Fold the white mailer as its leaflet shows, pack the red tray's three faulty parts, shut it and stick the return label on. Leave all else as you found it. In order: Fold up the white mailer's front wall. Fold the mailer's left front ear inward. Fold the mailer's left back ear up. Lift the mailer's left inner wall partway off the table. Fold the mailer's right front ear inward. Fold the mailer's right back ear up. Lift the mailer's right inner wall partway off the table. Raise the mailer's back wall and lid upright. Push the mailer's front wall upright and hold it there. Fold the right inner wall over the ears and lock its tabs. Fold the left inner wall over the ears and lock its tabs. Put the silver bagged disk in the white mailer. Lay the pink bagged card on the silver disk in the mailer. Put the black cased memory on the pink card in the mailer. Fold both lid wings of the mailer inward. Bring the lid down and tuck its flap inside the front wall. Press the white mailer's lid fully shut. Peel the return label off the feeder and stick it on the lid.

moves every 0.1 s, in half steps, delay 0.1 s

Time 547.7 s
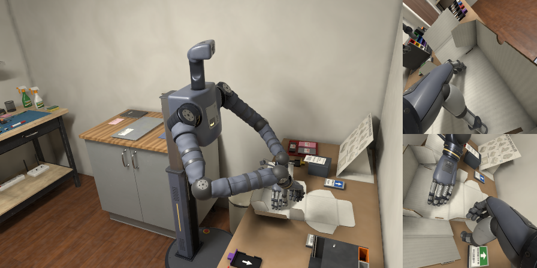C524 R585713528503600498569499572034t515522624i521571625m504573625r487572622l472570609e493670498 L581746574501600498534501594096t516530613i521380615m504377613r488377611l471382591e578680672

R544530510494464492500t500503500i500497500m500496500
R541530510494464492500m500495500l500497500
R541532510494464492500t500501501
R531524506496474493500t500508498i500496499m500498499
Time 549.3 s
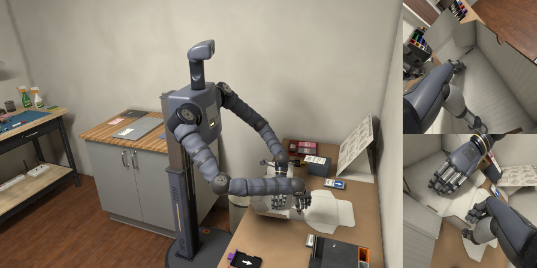C524 R599730533515599494533500594020t515529624i521565625m504564625r487565622l472567609e510673509 L581746574500600498534501594096t516530613i521380615m504377613r488377611l471382591e578680672

R503524497
hold
hold
Rt500505500i500495500m500495500r500495500l500495500
hold
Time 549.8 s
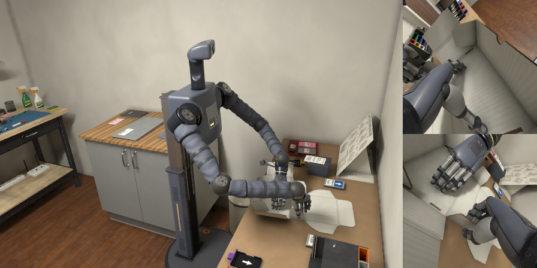C524 R599735533515599494533500594020t515529624i521565625m504564625r487565622l472567609e510674511 L581746574501600498534501594096t516530613i521380615m504377613r488377611l471382591e578680672

Rt500505500i500495500m500495500r500495500l500495500
Rt500505500i500494500m500494500r500494500l500495500
Rt500504500i500495500m500495500r500495500l500495500
Rt500504500i500494500m500494500r500494500l500495500
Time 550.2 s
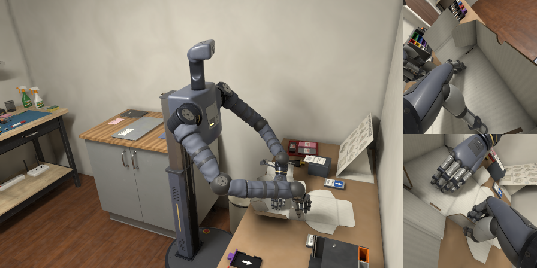C524 R599735533515599494533500594008t515535624i521559626m504558626r487559622l472561609e510674511 L581746574501600498534501594096t516530613i521380615m504377613r488377611l471382591e578680672

Rt500505500i500494500m500494500r500495500l500495500
Rt500505500l500496500
Rt501507497i500496498m500499498r500495500l501494500
Rt502518492i499492496m500497497
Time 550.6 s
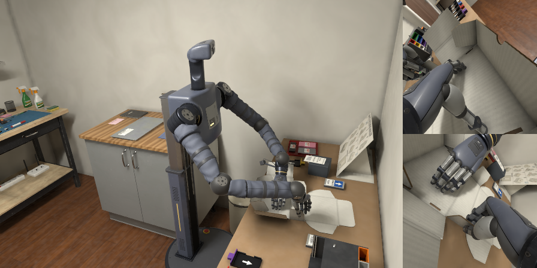C524 R599734533515599494533500594001t515537625i521553626m504553626r487552622l472555609e510674511 L581746574501600498534501594096t516530613i521380615m504377613r488377611l471382591e578680672

Rt503528486i499487493m501494495
Ri499485493m501492496l500499500
R500502497500500497500i499484493m501491496r501498499l500499500
R490492501497500492500t503524489
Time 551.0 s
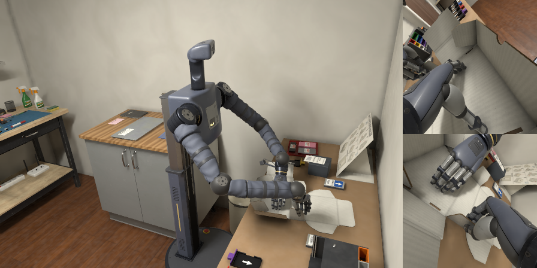C524 R599735533516599494533500594000t515541623i522554626m504554625r487549622l473550609e510674511 L581746574500600498534501594096t516530613i521380615m504377613r488377611l471382591e578680672

R476484507496500487500r500499500
R467482510494500486500
R463484511494500483500
R463488514494500483500
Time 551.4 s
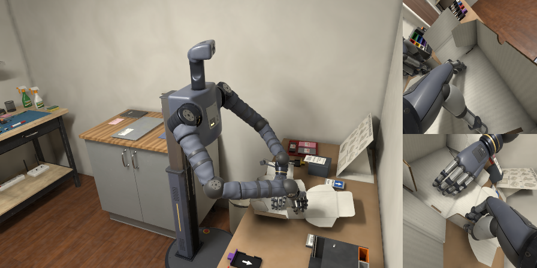C524 R595732534525596491533500594000t516540624i524553626m505553625r487547622l473549609e501676507 L581746574500600498534501594096t516530613i522380615m505377613r488377611l471382591e578680672

R462490516496498484500e442500476
R460494517496498484500i495484492
R459502518496500484500
R456510518494500486500
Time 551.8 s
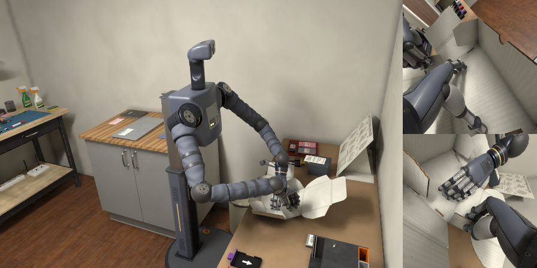C524 R589729536536592487533500594000t516540624i524553626m505553625r487547622l473549609e489677502 L581746574500600499535501594096t516530613i523380615m505376613r488377611l471382591e578680671

R455518517496498487500
R455528517497498489500t502526488i502486494r501500500
R458538517497500492500 L503526508t500488506m499503502
R463546511497500497500 L501502510t500492504i498502501m499502502l500499499
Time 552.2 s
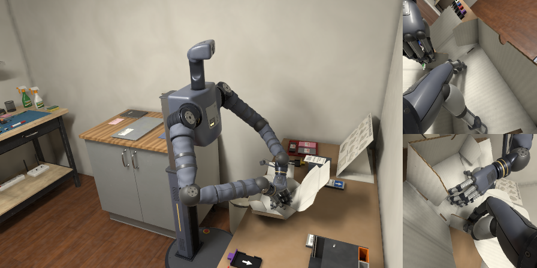C524 R582729540552583482533500594000t516540624i519552625m505552625r487546620l473549609e477678501 L581746574500600499535501594096t516530613i523380615m505376613r488377611l471382591e578680671

R472550506499500504500 L500474511t500495502i498503502m499504503r500504503l501502503
R479548501 L499444507m500504504e518476524
L497422506t500502500i500499500m500501502l501503503
R487544496504502513500 L496408510t500494503i500503502m500501501
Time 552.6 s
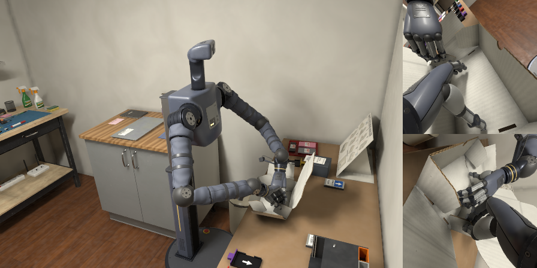C524 R578730542559578480532500595000t518539624i523551625m505550624r488544617l473549609e471680501 L580740576500600500534500594096t515523616i521382616m504379616r488380613l472383592e580677674

L497406514500498503500t500501500i500499500
L497422517494488508500t500494502i500503502m500503501
L500444517489478514500t500503498i500499500m500500501
L500468517486474520500m500501501
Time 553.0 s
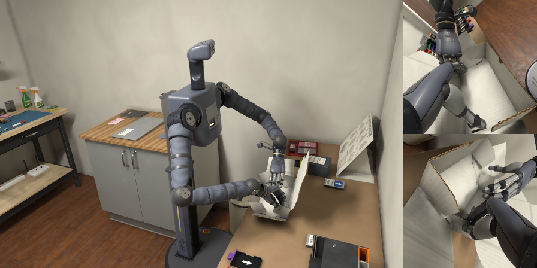C524 R577730542559578479533500594000t519538625i523552625m505549623r489541616l473549609e470680502 L578721580498600497530503595096t515522617i521383617m504381617r488381614l472385594e584671681

R496540499504500513500 L500484514486472520500i500499499
L501492513484470518500
L501496513484470518500
L500500511484472518500t501501500
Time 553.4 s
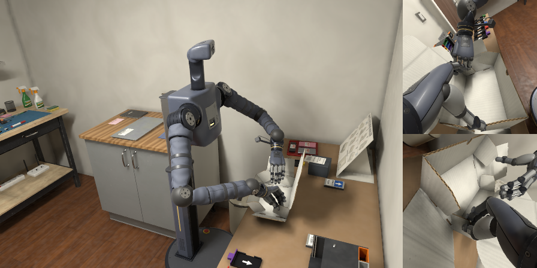C524 R577731542558579479533501594000t519539624i523552625m505548623r490539614l473549609e471680502 L577715583487598484509517598096t514524616i521383617m504381618r488381614l472385594e579671692

L500502511484472518500
L500504511484472518500
R497536494 L499504510484472518500
L499506510484472518500t502500500
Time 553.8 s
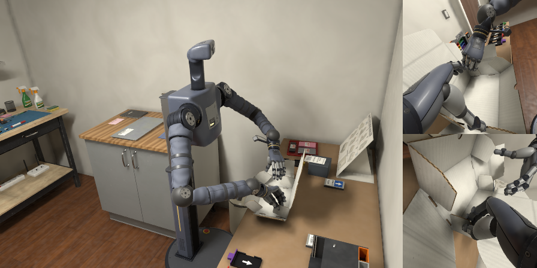C524 R577731542558579479533501595000t519539624i523552625m505549623r490539615l473549609e471680502 L576714586479593469485528595096t514524616i521383617m504381618r488381614l472385594e573672702

L499506510484470518500
L500506511484470518500
L500506511484472518500
L500508508484472518500t499500500
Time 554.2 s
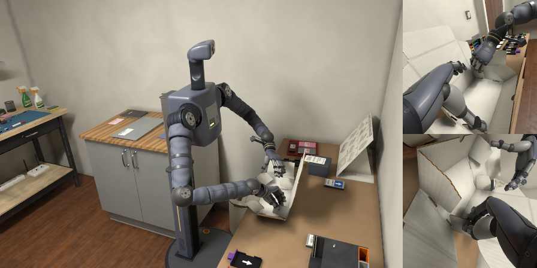C524 R577731542558579480533500595000t519539624i523552625m505550624r489539615l473549609e471680502 L574714588475585453460535585096t516524616i521383617m504382618r488381614l472385594e563675709

L499508507484472518500
L497506508484472518500
L497506508486470517500
L497508508486470517500
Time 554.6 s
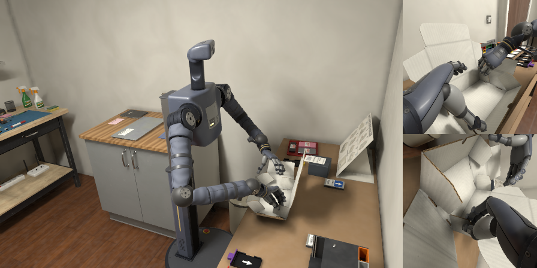C524 R577731542558579480533500595000t519539624i523552625m505550624r490539615l473549609e471680502 L573714591476575438439538570096t515524616i521383617m504382618r488381614l472385594e550680713

L497508508484472518500
L499508510484472518500
L499506510484472518500
L497506508486472520500
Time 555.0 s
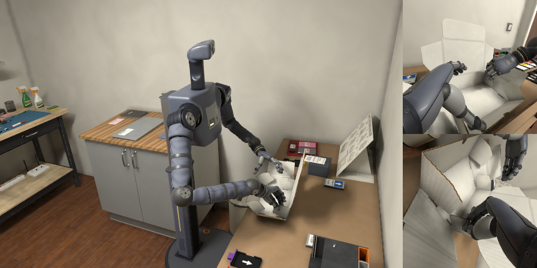C524 R577731542558579480533500594000t519539624i523552625m505550624r490539615l473549609e471680502 L572715593480565427423536552096t515524616i521383617m504382618r488381614l472385594e530687713

L497506506487474516500
L500506503493484510500
hold
hold
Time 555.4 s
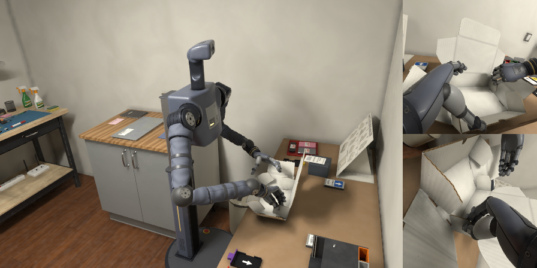C524 R577731542558579480533500594000t519539624i523552625m505550624r490539615l473549609e471680502 L571715595488555417410530532096t515524616i521383617m504382618r488381614l472385594e512691709

hold
L504504496
hold
L507506493
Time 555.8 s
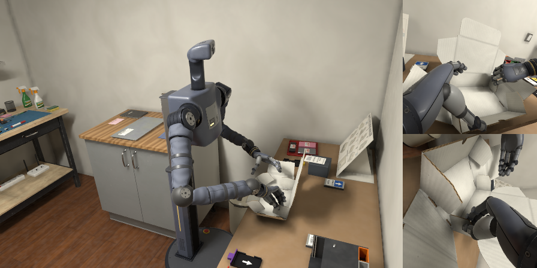C524 R577731542558579480533500594000t519539624i523552625m505550624r490539615l473549609e471680502 L571715595489555417410529532096t515524616i521383617m504382618r488381614l472385594e512691709

hold
hold
L506504494
hold
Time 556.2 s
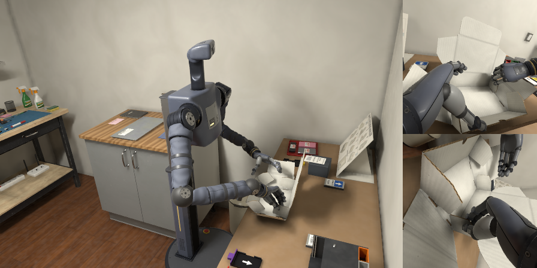C524 R577731542558579480533500594000t519539624i523552625m505550624r490539615l473549609e471680502 L571716595489555417410529532096t515524616i521383617m504382618r488381614l472385594e513691709

L504502496
R497536494 L503512497499500499500
R496538496 L499532496499504496500
R492540497 L496548493499508496500
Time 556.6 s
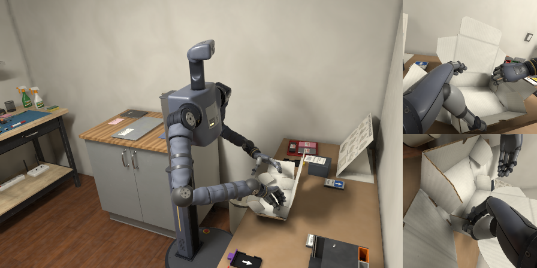C524 R577731542558579480533500594000t519539624i523552625m505550624r490539615l473549609e471680502 L571716594489555417410530532096t515524616i521383617m504382618r488381614l472385594e513691709

R492542497 L499554493497508494500
R492542497 L507546493500506497500
R492542497 L520524489503504503500
R493540496 L530508484504502507500
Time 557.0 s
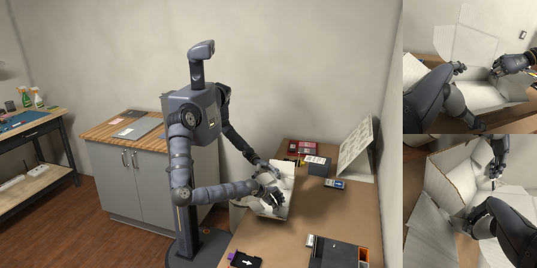C524 R576732543558579480533500594000t519539624i523552625m505549623r490537614l473549609e470680502 L570726594487554417413534535096t515524616i521383617m504382618r488381614l472385594e523690711

L533502484503500508500
L533500484503500508500
L534500483504500510500
L534504483504500510500
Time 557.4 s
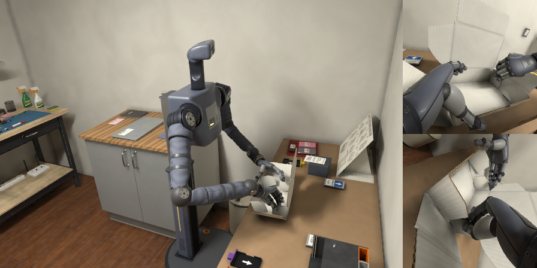C524 R575732543558579480533500595000t519539624i523552625m505550624r490537613l473549609e469680502 L575727591483554418412528537096t515524616i521383617m504382618r488381614l472385594e529691709

L530508482504500510500
L523512483507500513500
L511520483507500516500l499500500
R500528494 L504524487506500514500
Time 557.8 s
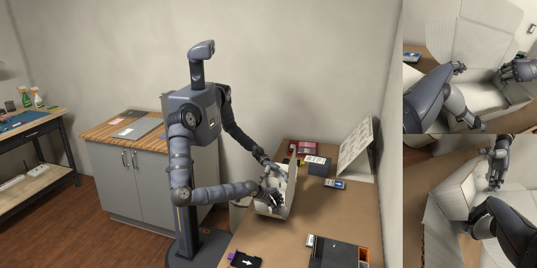C524 R575733543557579480533500594000t518540624i523553625m505551624r490536614l473549609e469680502 L581727588479556420410520538096t515524616i521383617m504382618r488381614l473384593e533692705

Ll498503503
L501524493
Lt500499500l498504504
L501522493501502513500l498505504
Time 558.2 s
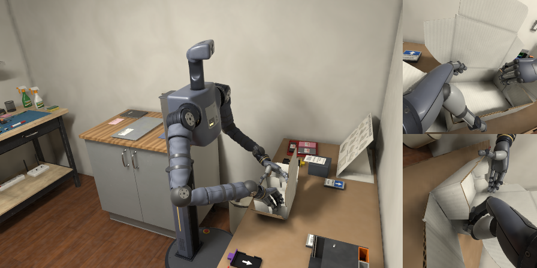C524 R575733543557579480533500594000t518540624i523553625m505552624r490536614l473549609e469680502 L581728588479557421409519538096t516525616i521383617m504382618r488381614l474382591e531694703

Ll497505505
L500522494
R507504496501500501500 Ll496506505
Lt499499501
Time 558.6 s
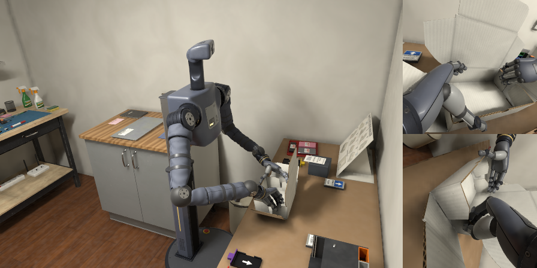C524 R575733543557579480533500594000t518540624i523553625m505552624r490536614l473549609e469680502 L581728587480558421409519537096t516525615i521383617m504382618r488381614l474382591e530694703

Ll495506506
Lt498499501l494507506
L499522499
R504502499500500500500 Ll493507506
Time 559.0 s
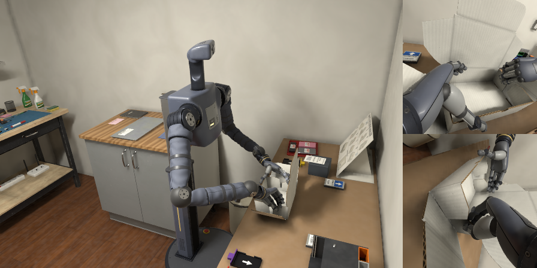C524 R575733542558579480533499594000t518541624i523553626m505552625r490537615l473549609e469680502 L581728587479558421409519538096t516525616i521383617m504382618r488381614l474382592e531694703

Ll493508507
Ll492507506
Lt499498501l491508507
Rt500521490i497487494m500493497r498507504 Li500502502m500502502r499502502l492507506
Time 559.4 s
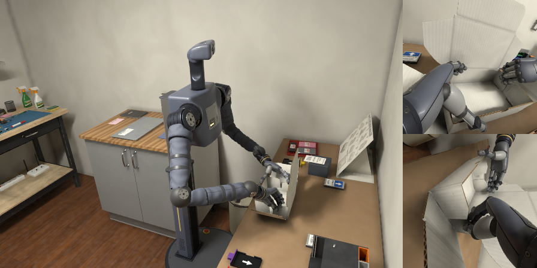C524 R575733542559578480534499594000t518541624i523553626m505553625r490537616l473549609e468680502 L582727587479558421409519538096t515525616i521383617m504382618r488381614l475383592e531694703

Rt500509497i498495498m500497499r499503502 L499524499t500499500i500504503m500505503r499505503l496506505
Rt500499500i500501500m500501500r500501500 L500524497i500503502m500502502r499505504l497506505
R501508501501500507500t500498500i501502500m500502500r500502500l500502500 L501524499t500493503i500502500m500501499r499504503l497506506
R497512500501500510500t500497500i501503500m500503500r499504501l500504500 L503524497
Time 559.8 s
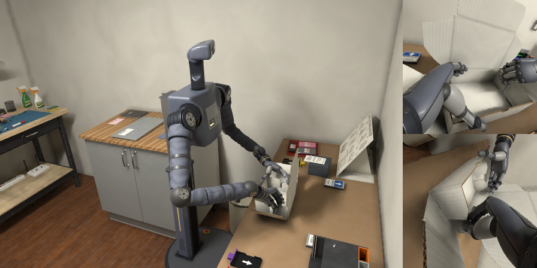C524 R575733542559578480533499594000t518540624i523555626m504553625r490537616l473549609e469680502 L582727587479558421409519538096t516524616i521386619m504385620r488385617l475384593e532694703

R489484503501498510500t500497500i501503500m500504500r500504501l499505500 Lt499492504i500502501m500501500r499503501l496506505
R479446507t499490500i500512500m500510500r498521506l499516501
R475420500501502507500t498482500i499515499m500518500r498534505l500519501
R470420490506506514500t498480500i499519499m500514500r498534504l500521500 Lt500495502i500502501m500502501r499501501l495505504
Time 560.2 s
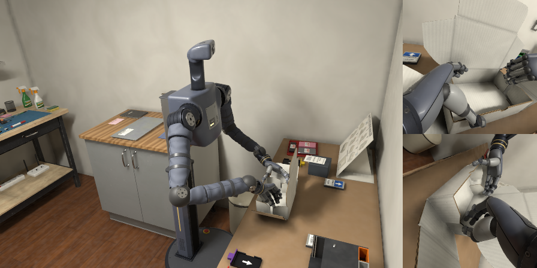C524 R572728543555582481533500595009t518535624i524560626m504559625r489544617l472556609e468678500 L582727587480558421409519538096t516519619i521387620m504385620r489389619l477387595e532694702

R473434476508506523500i498513500m500514500r499521502l500513500 Lt500494502i500502501l495506505
R476450465511508528500t499493500r500510501l501511499 Lt500493502i500503501m500502501
R479460456513508530500 Lt499492502i500504501m500503501r498502501l495507506
R479468451514508531500 Lt499491502i500504501r498502501
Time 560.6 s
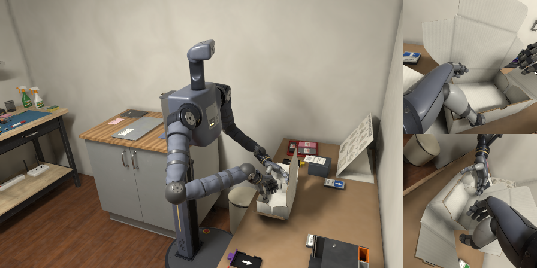C524 R564713539541589483537500593047t516516624i522578626m504577625r487577622l472578610e466669493 L582727586480558421409520538096t516515620i521390621m504387621r489389620l477387596e532694702

R480478438517506528500i499500500l500501500 Lm500502501
R480488426520504525500 Lt500496502i500500501
R480500415524502521500 Lt500499501i500499500r498501501l495507505
R482508408527498518500 Lt500501500i500498500r498502501l495507506
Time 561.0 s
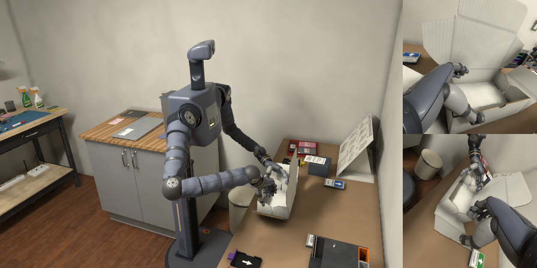C524 R557707525520598496542495591049t515515624i521579626m504579625r488579622l473581609e464661489 L582727586479558421410520538096t515512622i521393622m504390622r489391620l477388596e532694702

R483512404528498517500 Lm500500501l495508506
R486514407527498516500 Lt500502500r498502501
R491510438518498510500 Lt500502500i500499500
Lr498502500
